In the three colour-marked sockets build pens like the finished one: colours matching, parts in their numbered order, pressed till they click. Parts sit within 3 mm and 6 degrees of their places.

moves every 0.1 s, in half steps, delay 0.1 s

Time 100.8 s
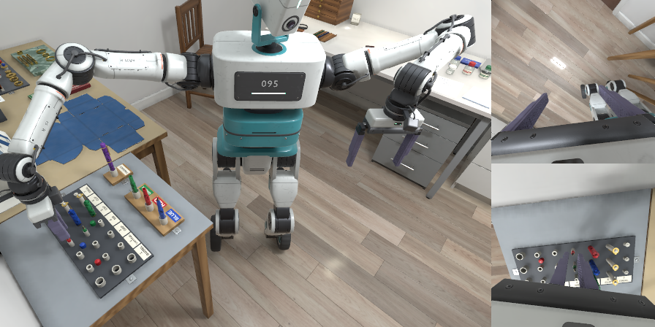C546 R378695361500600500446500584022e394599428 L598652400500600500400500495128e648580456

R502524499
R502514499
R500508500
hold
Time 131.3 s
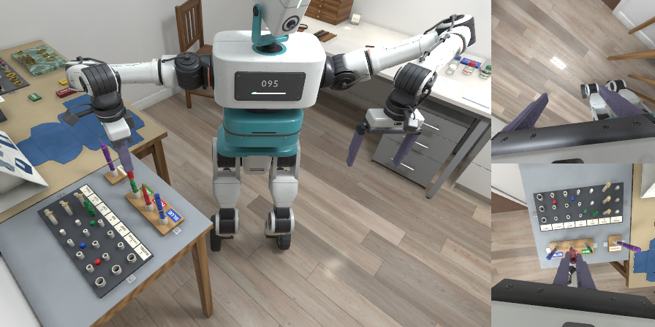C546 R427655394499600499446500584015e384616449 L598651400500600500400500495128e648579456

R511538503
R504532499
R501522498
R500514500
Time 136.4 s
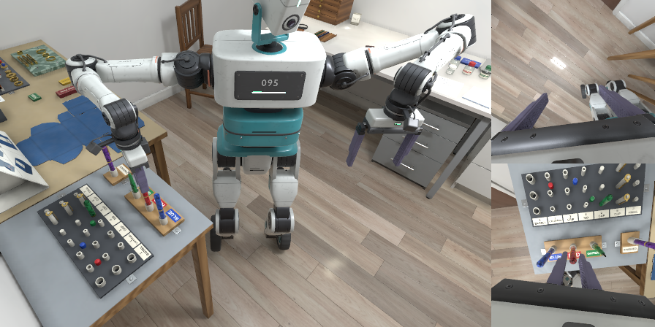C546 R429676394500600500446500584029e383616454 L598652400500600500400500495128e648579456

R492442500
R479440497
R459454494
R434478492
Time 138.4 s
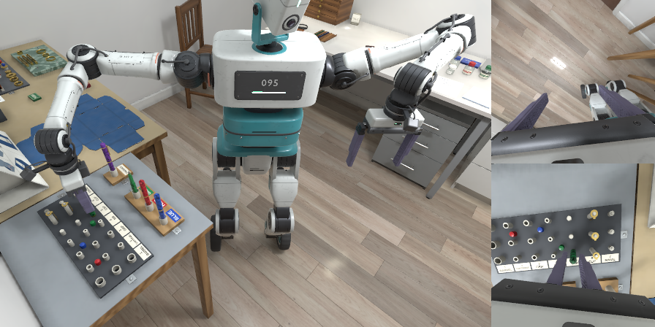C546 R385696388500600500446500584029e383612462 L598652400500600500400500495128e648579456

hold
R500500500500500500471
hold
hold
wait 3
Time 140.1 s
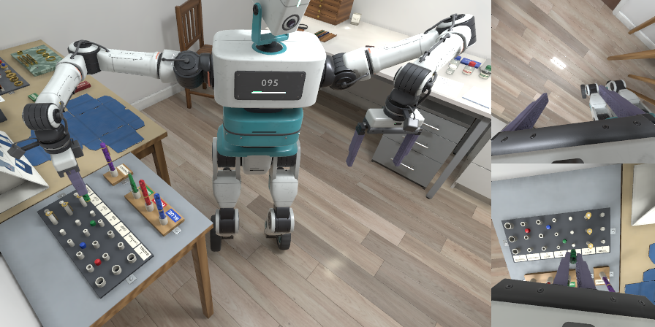C546 R388672390500600499446501584015e383610466 L598652400500600500400500495128e648579456

R561430536
R569442542
R576454546
R579466548
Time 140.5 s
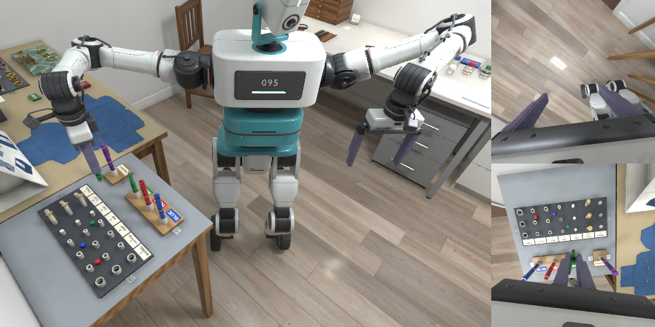C546 R402659399499600499446500584015e384609471 L598652400500600500400500495128e648579456

R571482542
R557496535
R539512523
R520526511
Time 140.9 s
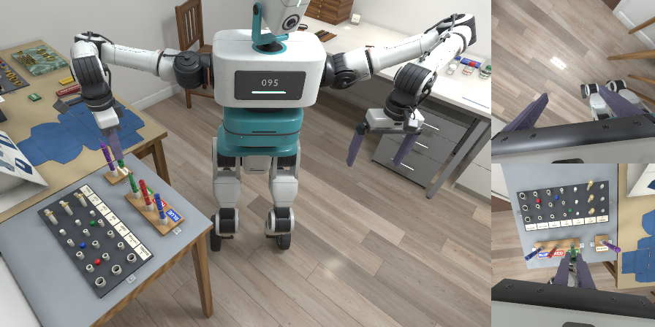C546 R414657407500600499446500584015e384608474 L598652400500600500400500495128e648579456

R507532504
R502528499
R499522498
R499514498
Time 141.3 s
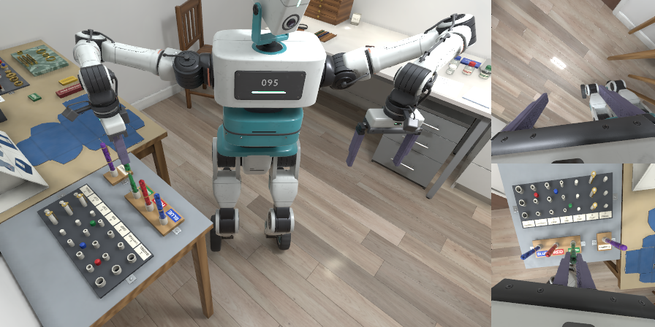C546 R415663407500600500446500584015e385607475 L598652400500600500400500495128e648579456

R500506500
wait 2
R500500500
hold
R500502500
R500506500
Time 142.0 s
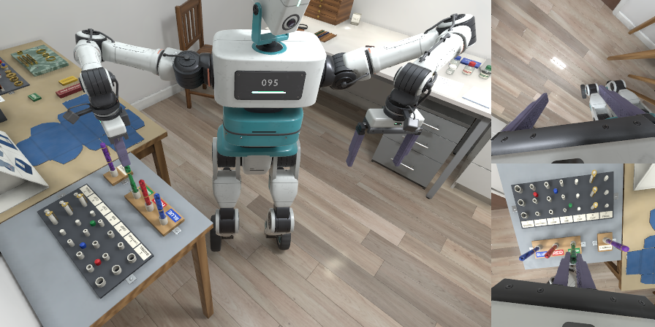C546 R415664407500600500446500584015e385607476 L598652400500600500400500495128e648579456

R500508500
R500510500
R500512500
R500512500
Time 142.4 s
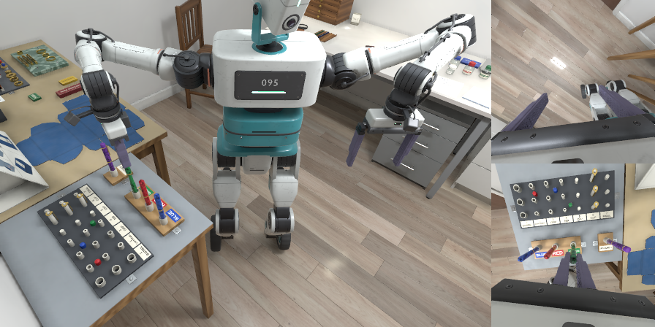C546 R415667407500600500446500584015e385606476 L598652400500600500400500495128e648579456

R500510500
R500510500
R500512500
R500512500
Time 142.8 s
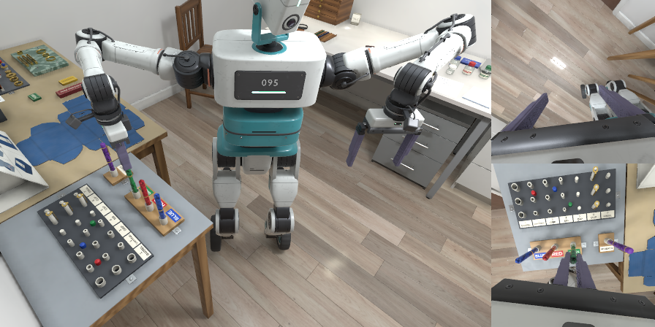C546 R415669407500600500446500584015e385606476 L598652400500600500400500495128e648579456

R500512500
R500510500
R500510500
R500512500
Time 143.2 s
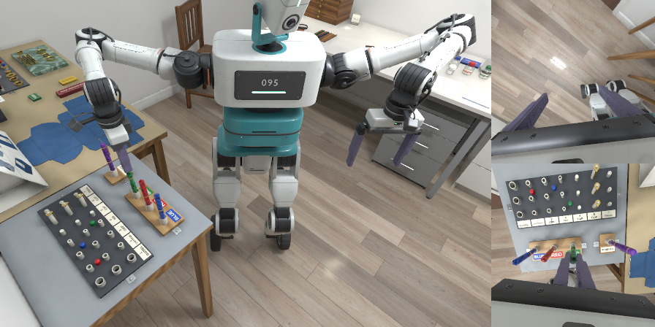C546 R415671407500600500446500584015e385606476 L598652400500600500400500495128e648579456

R500512500
R500510500
R500510500
R500512500
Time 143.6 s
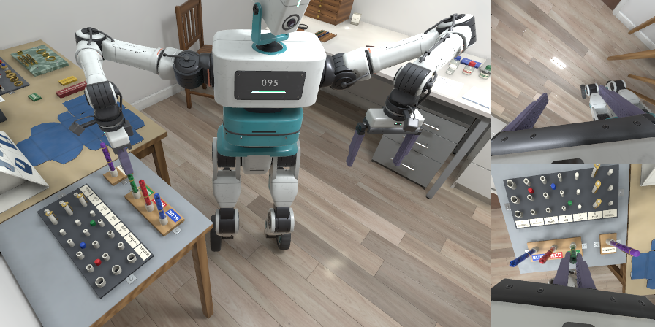C546 R415674407500600500446500584015e385605476 L598652400500600500400500495128e648579456

R500512500
R500512500
R502510499
R502510499
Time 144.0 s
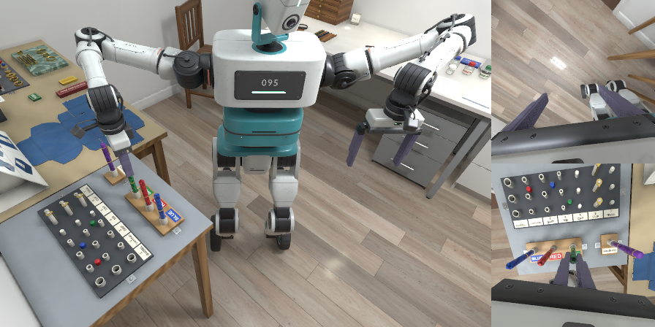C546 R415676407500600500446500584015e385605476 L598652400500600500400500495128e648579456

R500512500
R500512500
R501516502
R501522502
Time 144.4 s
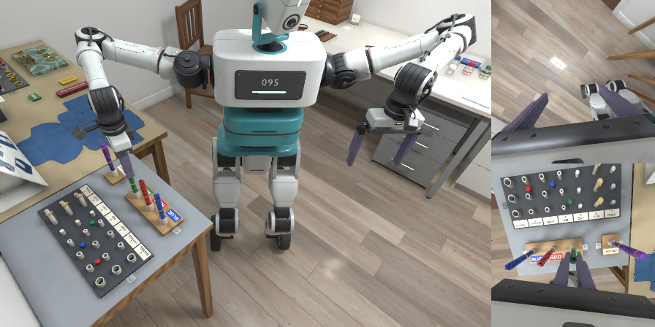C546 R415677407500600499446501584015e385605476 L598652400500600500400500495128e648579456

R501526502
R498502499
hold
R500502500
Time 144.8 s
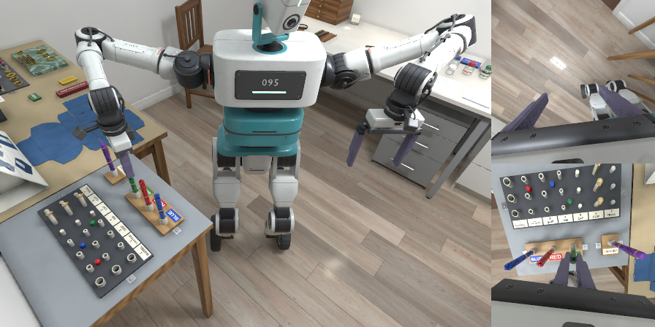C546 R415677407501600500446500584015e385605476 L598652400500600500400500495128e648579456

hold
hold
hold
R500502500500500500514
hold
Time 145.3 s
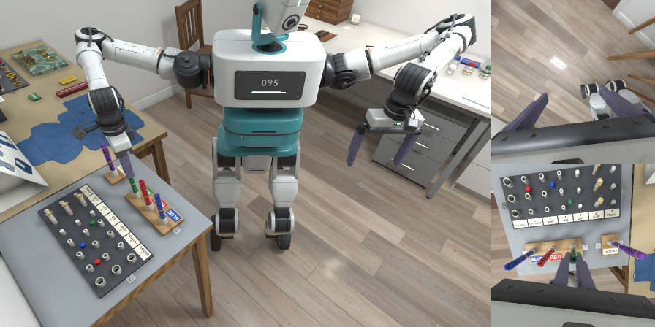C546 R415677407500600499446501584015e385605476 L598652400500600500400500495128e648579456

hold
hold
hold
hold
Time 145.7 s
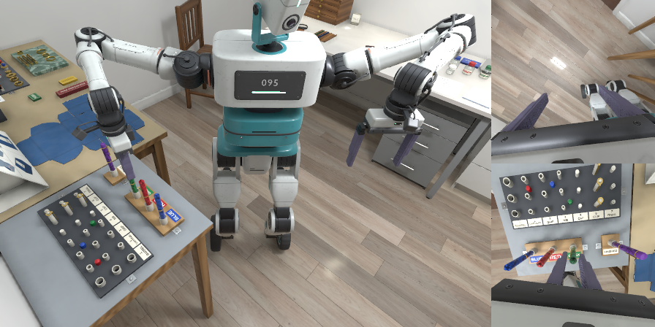C546 R415678407500600499446500584029e385605476 L598652400500600500400500495128e648579456

R500496500
R500482500
R498462501
R492444500
R483438496
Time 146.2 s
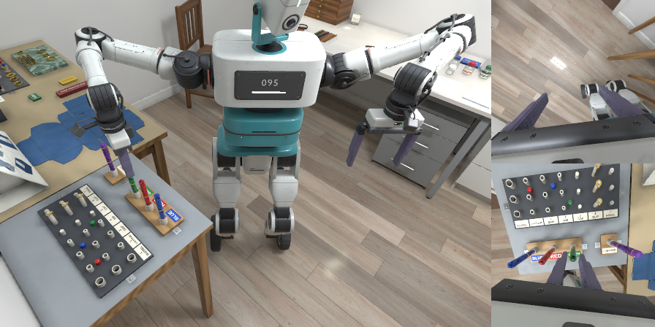C546 R415672407500600499446501584029e385605477 L598652400500600500400500495128e648579456

R463454491
R441480486
R419510482
R406534479
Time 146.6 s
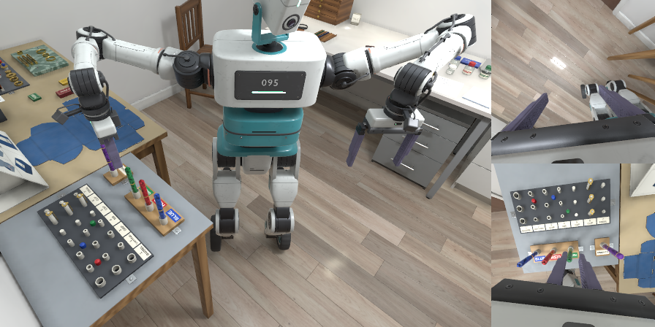C546 R405664405500600499446501584029e385605477 L598652400500600500400500495128e648579456

R404552479500500500500
R408564480
R416572480
R425578482
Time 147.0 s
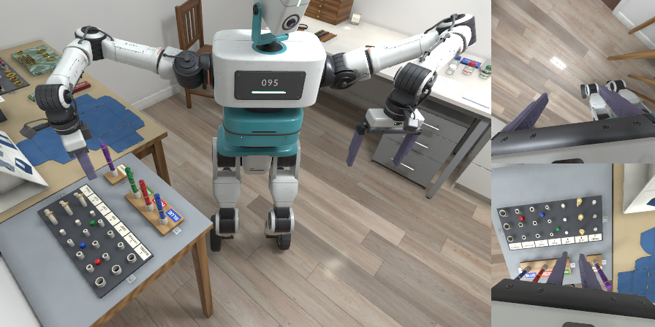C546 R385676400501600500446501584029e385605475 L598652400500600500400500495128e648579456

R445578487
R465568491
R484552496
R495534497
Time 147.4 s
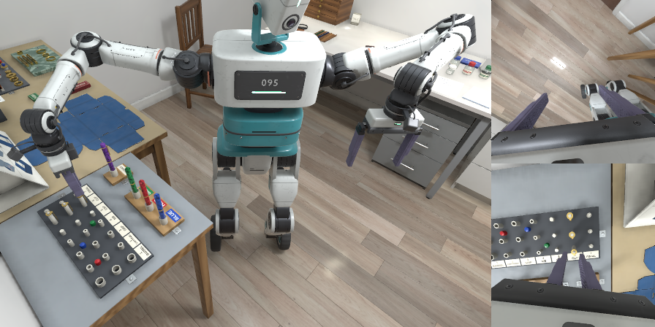C546 R374691398501600500446501584029e384607470 L598652400500600500400500495128e648579456

R500520500
R500510500
R500504500
hold
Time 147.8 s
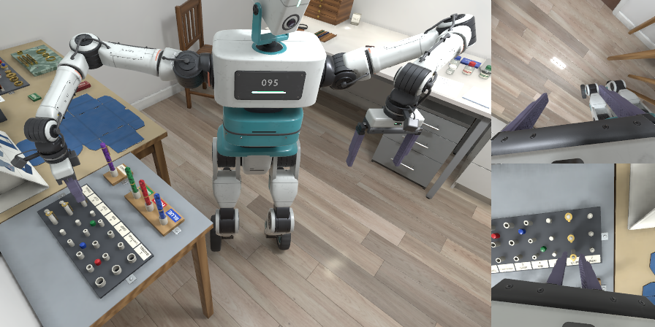C546 R374695398500600500446501584029e384608470 L598652400500600500400500495128e648579456

hold
R500500500500500500471
hold
R500498500
hold
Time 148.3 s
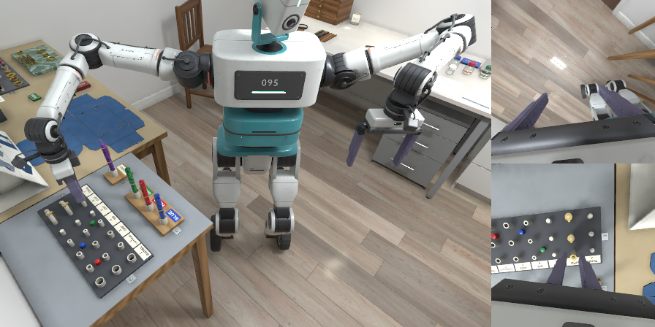C546 R374695398500600500446501584027e384608470 L598652400500600500400500495128e648579456

hold
hold
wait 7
R500488500
R500472500e500504508
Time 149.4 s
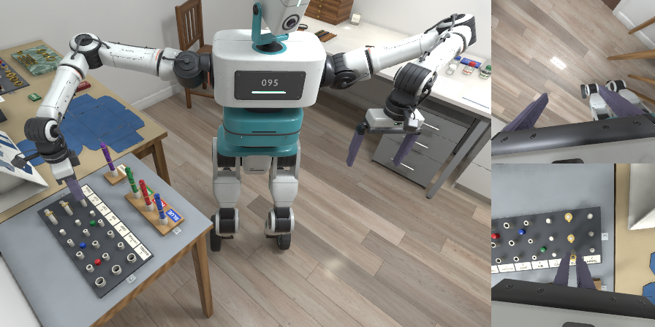C546 R374694398500600499446501584015e384607470 L598652400500600500400500495128e648579456

R500448500
R500424500
R506410498
R514410496
